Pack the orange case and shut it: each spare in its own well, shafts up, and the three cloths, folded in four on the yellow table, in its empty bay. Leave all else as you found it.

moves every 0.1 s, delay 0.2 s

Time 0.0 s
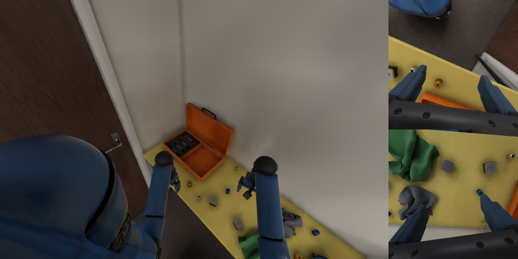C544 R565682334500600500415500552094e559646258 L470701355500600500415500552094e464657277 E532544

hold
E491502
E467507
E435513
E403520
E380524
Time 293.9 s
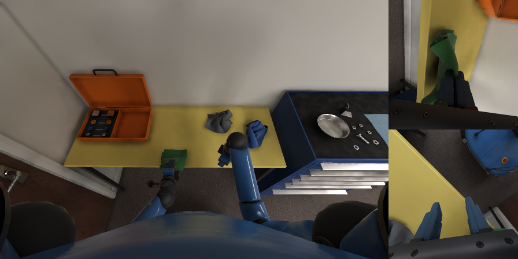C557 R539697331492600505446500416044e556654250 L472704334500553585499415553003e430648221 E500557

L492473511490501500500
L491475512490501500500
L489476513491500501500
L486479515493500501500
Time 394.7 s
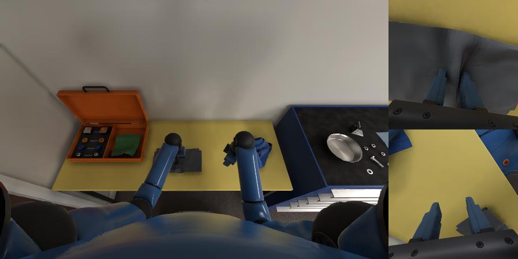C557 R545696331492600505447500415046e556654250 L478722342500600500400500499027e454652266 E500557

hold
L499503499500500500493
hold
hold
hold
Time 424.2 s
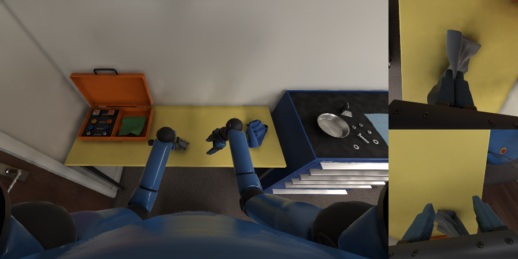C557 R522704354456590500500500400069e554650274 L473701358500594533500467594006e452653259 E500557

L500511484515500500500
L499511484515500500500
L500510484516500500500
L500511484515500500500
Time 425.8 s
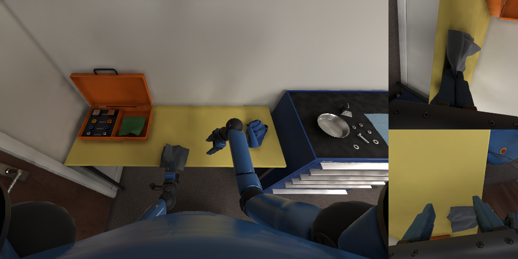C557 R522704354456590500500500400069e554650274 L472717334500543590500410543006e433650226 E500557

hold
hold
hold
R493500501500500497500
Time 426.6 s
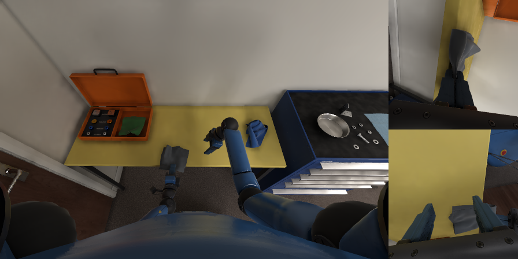C557 R517704354461592500500500400069e553650275 L473719332500536593500407536006e432650228 E500557

R463500505500501487493
R461499505500500487500
R462499505500500487500
R466498505500500488500
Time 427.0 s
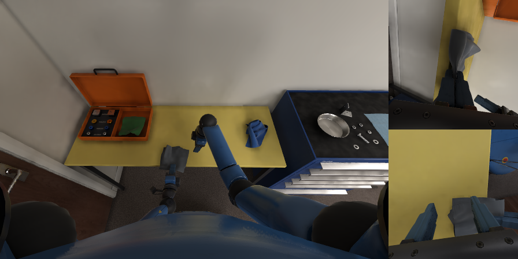C557 R504704356477597500500500400062e545647281 L473719332500536593500407536006e432650228 E500557

R472498504500500490500
R479499503500500493500
R486499502501500495497
R493499501501500497497
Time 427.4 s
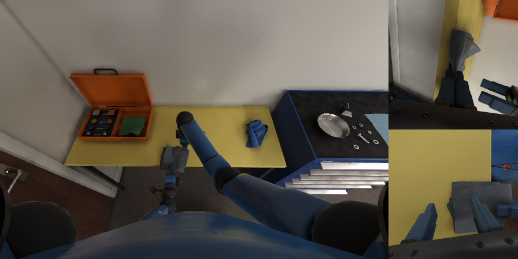C557 R488704358497600500500500400062e532640290 L473719332500536593500407536006e432650228 E500557

hold
R501500499499500501497
R501500499499500501497
R500500500500500500500
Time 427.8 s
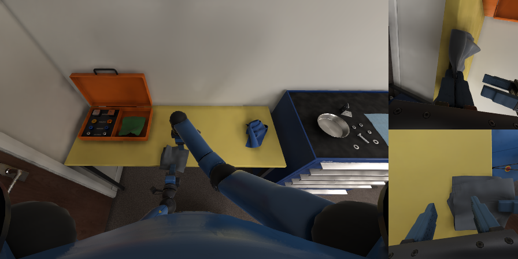C557 R485703359501600500500500400062e528637292 L473719332500536593500407536006e432650228 E500557

hold
hold
hold
hold
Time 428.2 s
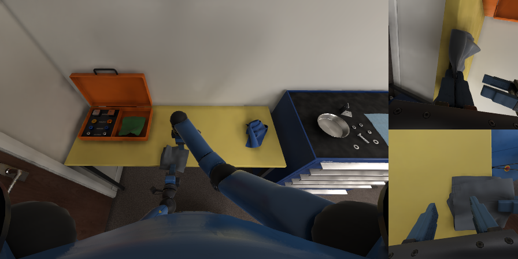C557 R485703359500600500500500400059e528637292 L473719332500536593500407536006e432650228 E500557

L500500500500500500524
hold
hold
hold
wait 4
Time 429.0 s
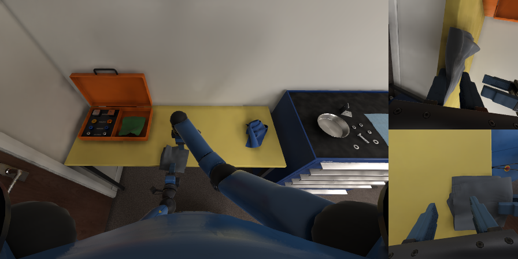C557 R485703359500600500500500400059e528637292 L473719332500536593500407536030e432650228 E500557

L500502498500500500523
L500507496
L500509494501500500527
L500507492
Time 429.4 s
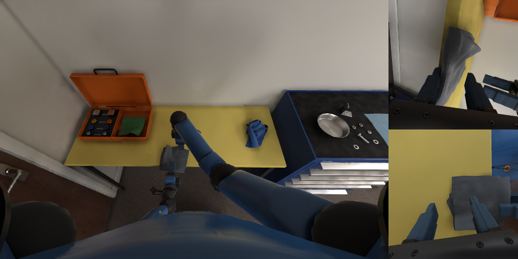C557 R485703359500600500500500400059e528637292 L473719332500536593500407536045e432650228 E500557

L500505490500500499518
L499504489
L500503491
hold
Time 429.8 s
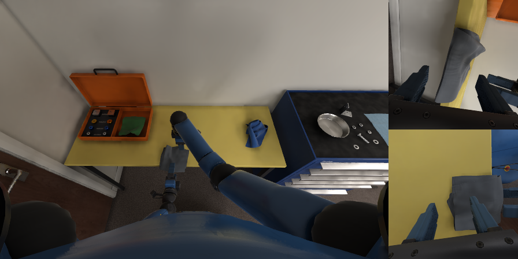C557 R485703359500600500500500400059e528637292 L473723328500536593500407536086e431650229 E500557

hold
L500500500
hold
hold
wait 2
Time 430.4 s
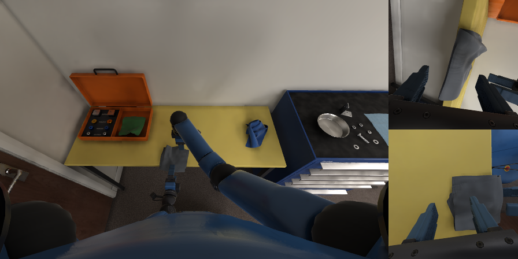C557 R485703359500600500500500400059e528637292 L473723326500536593499407536086e430650229 E500557

R499500500500497500500
R497500500500494500500
R496500500499491501500
R495500500499489501500
R494499501500487501500
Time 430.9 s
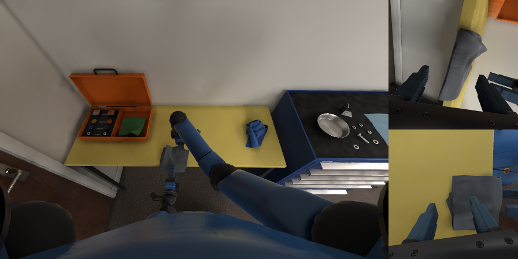C557 R484704359500600500506500400059e528637292 L473723326500536593499407536086e430650229 E500557

R492499500499485501500
R492500500499485501500
R493500500499485502500
R493500500499485502500
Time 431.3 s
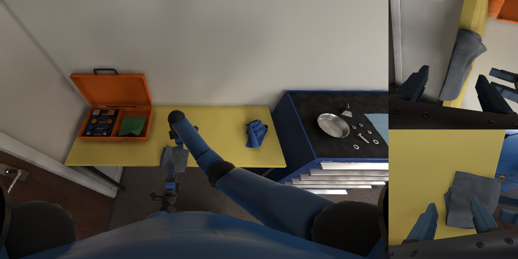C557 R481703359499600498527498404059e526636294 L473723326500536593499407536086e430650229 E500557

R493500501499485501500
R493501500499485501500
R492500500500485501500
R492500500500485501500
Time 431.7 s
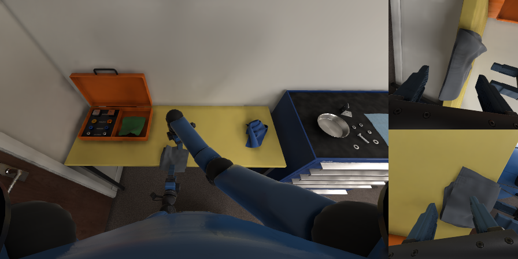C557 R478704359497600496549498413059e524633296 L473723326500536593500407536086e430650229 E500557

R493500500499485501500
R493500500499485502500
R493500500499485502500
R493500500499485501500
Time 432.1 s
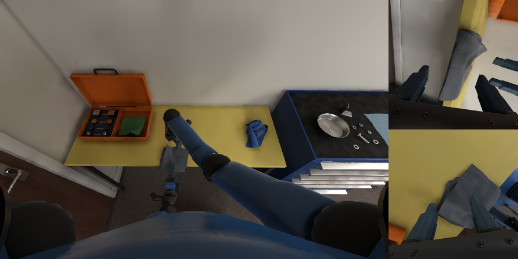C557 R475704359497600494568498427059e522631298 L473723326500536593499407536086e430650229 E500557

R493499500499485501500
R493500500499485501500
R493500500499485501500
R493500500499485501500
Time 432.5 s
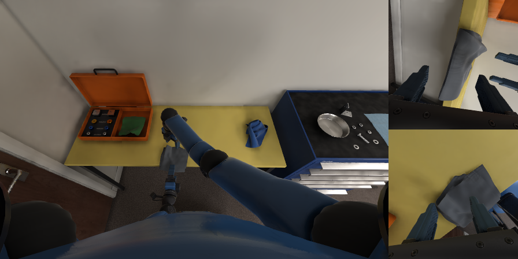C557 R472704359496600491583498445059e519627300 L473723326500536593499407536086e430650229 E500557

R493500500500485502500
R494500500500487501500
R495500500499489501500
R496499500499492501500
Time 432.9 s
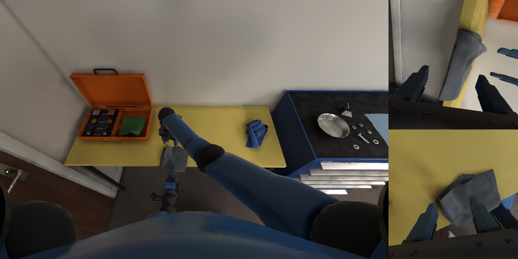C557 R469705359497599490594500465059e516623303 L473723326500536593499407536086e430650229 E500557

R497499500500495500500
R498500500500497500500
hold
hold
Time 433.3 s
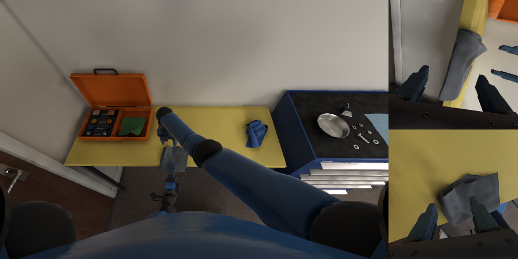C557 R467704359498599488597500476059e514619305 L473723326500536593499407536086e430650229 E500557

hold
R500502499504497500500
R499504499508493499500
R498506499510491498500
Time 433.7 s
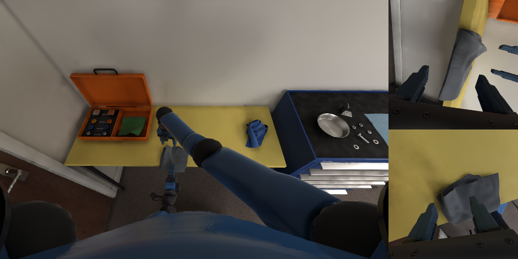C557 R467704359497599489597500477059e513618306 L473723326500536593499407536086e430650229 E500557

R497506499511490499500
R497507499512490499500
R497507499511490499500
R498509499508493499500
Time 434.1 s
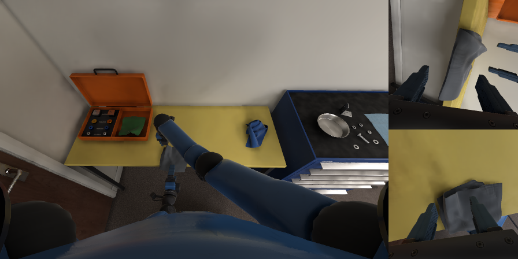C557 R466707359500600505600501491059e515627298 L473723326500536593499407536086e430650229 E500557

R499512499504497499500
R499514500502499500500
R499515501
R500515500
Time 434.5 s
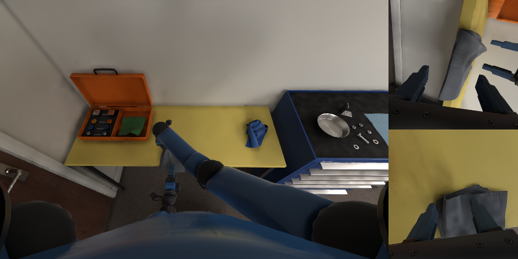C557 R465711358500599514600500500059e516631293 L473723326500536593500407536086e430650229 E500557

R500512500
R500507500
hold
hold
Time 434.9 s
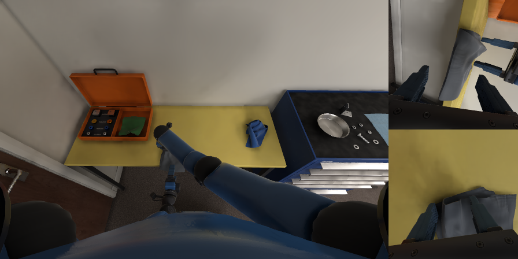C557 R465717359500599515600500500059e514628295 L473723326500536593499407536086e430650229 E500557

hold
R501503499
R501506499
R500506500
R500505500500500500497
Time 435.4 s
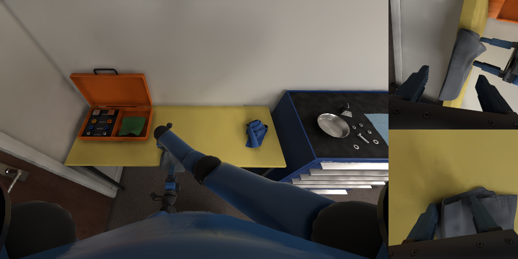C557 R465718359500599515600500500059e514628295 L473723326500536593499407536086e430650229 E500557

R500503500500500500509
R500502500
hold
hold
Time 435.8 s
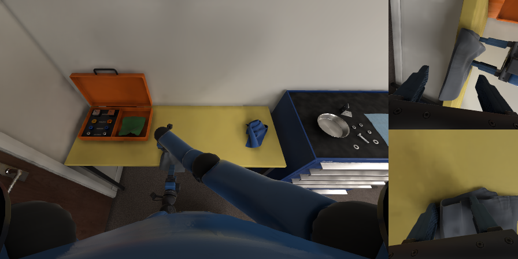C557 R465721358500599515600500500059e513626297 L473723326500536593499407536086e430650229 E500557

hold
hold
R502502500500499500506
R503502500500499500512
R504502500
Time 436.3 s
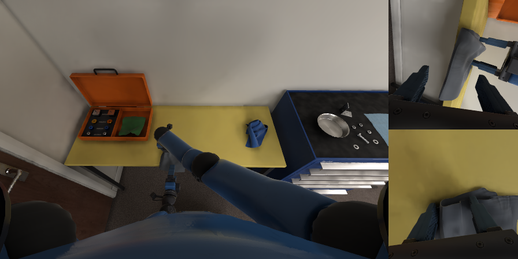C557 R465721359500599515600500500058e512626297 L473723326500536593499407536086e430650229 E500557

R504502500500500501506
R505502499
R505502499500500500506
R505502499
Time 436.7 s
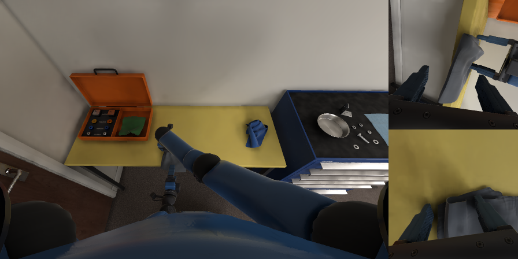C557 R466721359500599515600500501075e514627296 L473723326500536593499407536086e430650229 E500557

R504502499500500500507
R504502499
R504502499
hold
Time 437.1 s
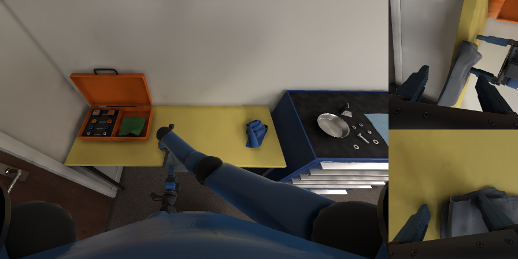C557 R468721359500599515600500500088e515629295 L473723326500536593499407536086e430650229 E500557

hold
hold
R498502498
R495502496
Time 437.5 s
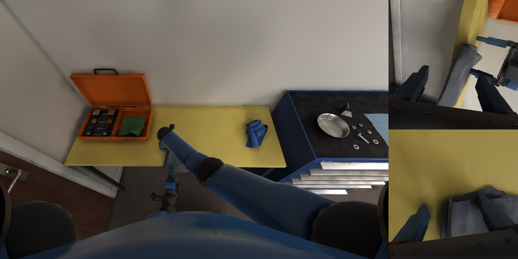C557 R468721359500599515600500500088e516630295 L473723326500536593499407536086e430650229 E500557

R494502495
R493502495
R492502495
R492501495
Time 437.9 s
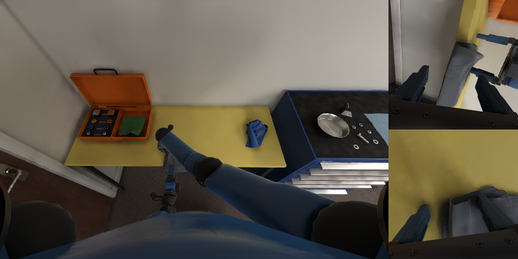C557 R466721357501599515600499501089e515629295 L473723326500536593500407536086e429650229 E500557

R493502495
R494502496
R496501497
hold
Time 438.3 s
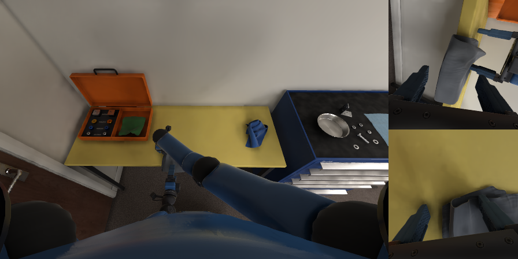C557 R463721356501599515600499501089e513628294 L473723326500536593499407536086e430650229 E500557

R499502499
hold
hold
R500494499
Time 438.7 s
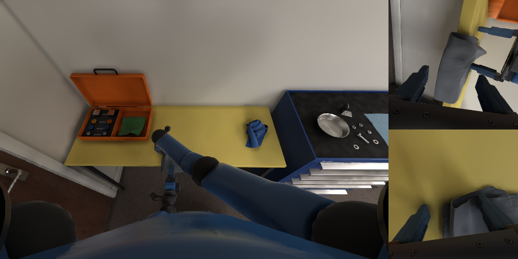C557 R463721355501599515600499501089e512628294 L473723326500536593500407536086e430650229 E500557

R500485499
R500476500
R502470500499501501496
R508473499499505501500
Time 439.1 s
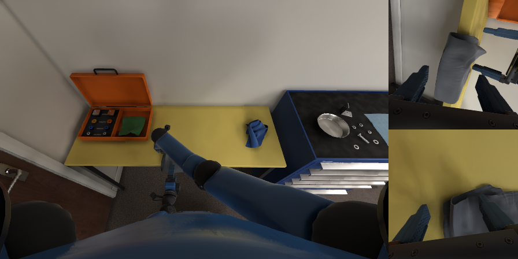C557 R463716355500599515600500500088e514630292 L473723326500536593499407536086e430650229 E500557

R515479499499509500491
R520487499498512500500
R524492500497514501496
R526495500497515501500
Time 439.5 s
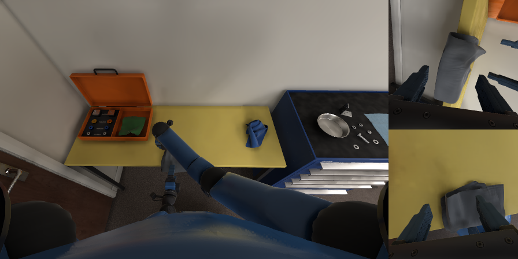C557 R467705355500599514600501491079e520636288 L473723326500536593499407536086e430650229 E500557

R526495499498515501495
R525495499498515501500
R525495499497516501495
R525495499497515501500
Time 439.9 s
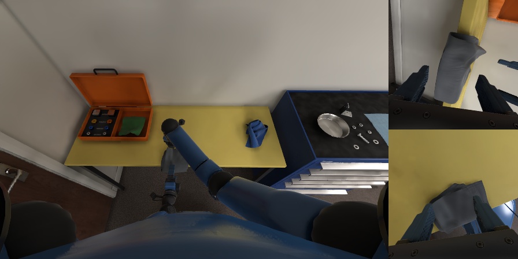C557 R479703354501599510595502468070e526640286 L473723326500536593499407536086e430650229 E500557

R526496499498515501495
R525495499498515500500
R525495499497515501495
R525495499497515501500
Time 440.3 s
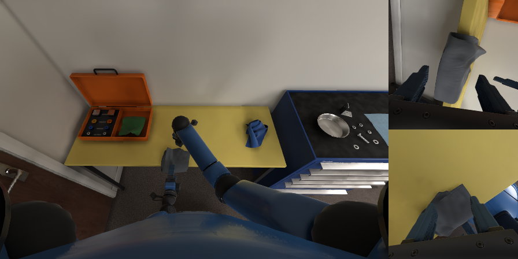C557 R490701354501600506584502447060e533643284 L473723326500536593499407536086e430650229 E500557

R525495499498515501496
R525495499498515501500
R525496498498515501500
R524496498498515501500
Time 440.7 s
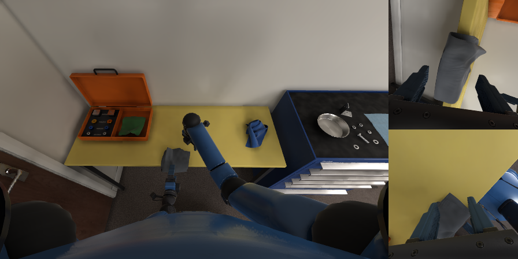C557 R501698354500600502570501428051e538645282 L473723326500536593499407536086e430650229 E500557

R524497496498515501497
R523498494499515501500
R523499493500515501500
R523499493500515502500
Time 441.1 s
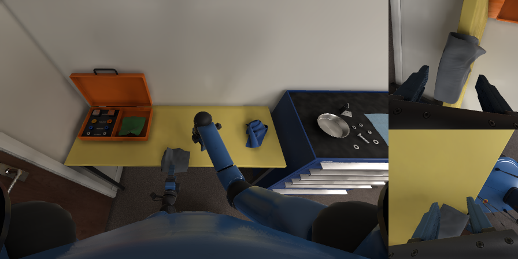C557 R512697352498600500551501414048e543647280 L473723326500536593499407536086e430650229 E500557

R522499493499515502500
R522499493499515502500
R523500494499515502497
R523500494499515501500
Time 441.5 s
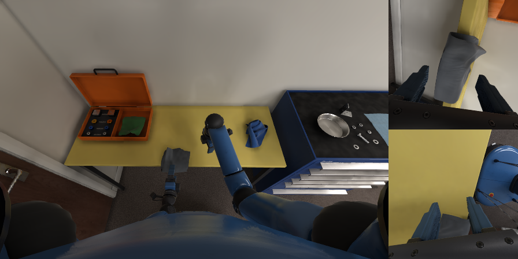C557 R522696349495600500529501404048e548649275 L473723326500536593500407536086e430650229 E500557

R522499493500515501500
R522499493500515502500
R522499494499515502500
R520499495499513501500
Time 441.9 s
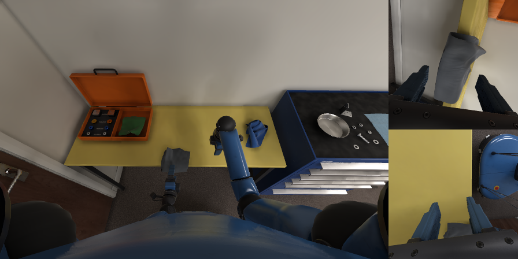C557 R532696346493600501506501400045e552651269 L473723326500536593499407536086e430650229 E500557

R517499495500511501500
R512499496500508501500
R508500497499506500500
R505500499500503500500
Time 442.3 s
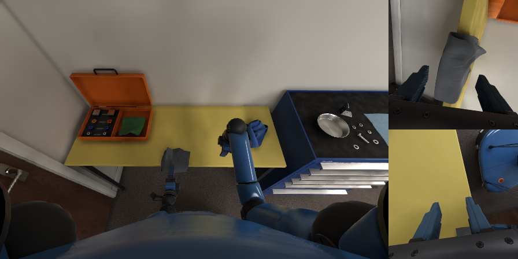C557 R540696344490600502487501401045e554652265 L473723326500536593500407536086e430650229 E500557

hold
R500500500500500500500
hold
L500500501
L501500506
L503500512
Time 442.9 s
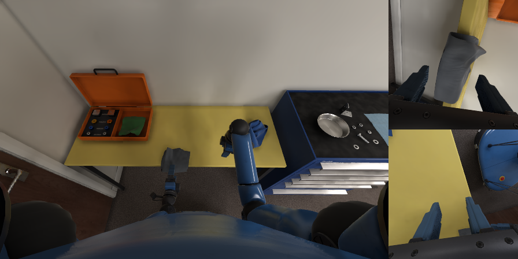C557 R542696344490599502483500401045e555652264 L473723326500536593499407536086e430650229 E500557

L505500517
L505501518
L504501515
L503500512499500501487
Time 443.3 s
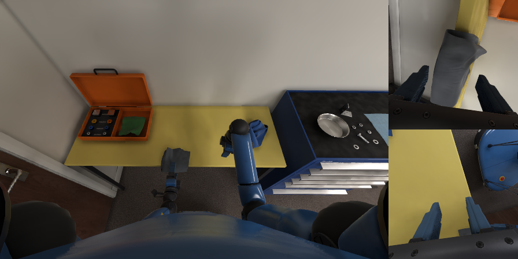C557 R542696344490599502483500401045e555652265 L474723331500536593500407536086e433651231 E500557

L502497506
L501494500500500500474
L500494497
L500495497500500500461
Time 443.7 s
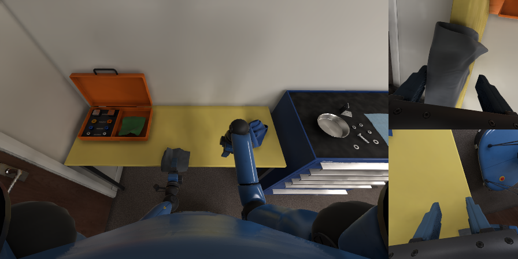C557 R542696344490599502483500401045e555652264 L475724336500536593500407536086e437652233 E500557

L500496497
L500497497500500500478
L500498498
L500499498500500500487
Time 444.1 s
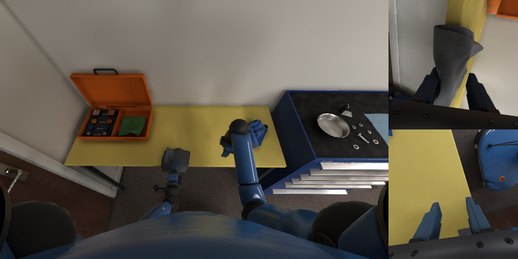C557 R542696344490599502483500401045e555652265 L475721335500536593500407536050e435651231 E500557

L500499497
L500499497501500500490
L500499497
hold
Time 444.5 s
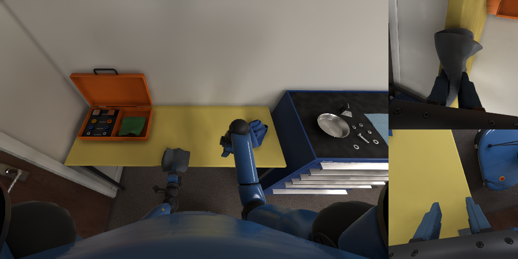C557 R542696344490599502483500401045e555652264 L475721334500537593500407537022e434651231 E500557

L500500499
L500500500500500500494
L500500500500500500494
hold
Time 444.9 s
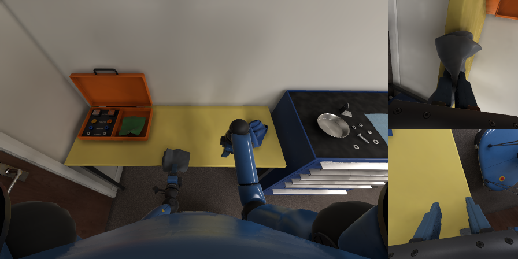C557 R542696344490599502483500401045e555652264 L475721333500536593500407536013e433651231 E500557

hold
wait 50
L500496495497500500500
L499492491495500500500
L499490489494500500500
